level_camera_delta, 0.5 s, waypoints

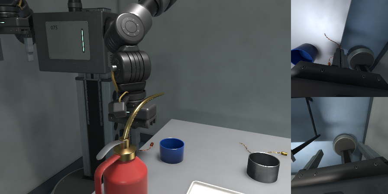R -423 79 758, 0 100 0, -96 0 28, 110. L -33 287 534, 0 100 0, -89 0 45, 1. Camera 302, 0 27 96, 100 1 0

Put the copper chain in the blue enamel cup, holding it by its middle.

R500500500 L504409497491500505499
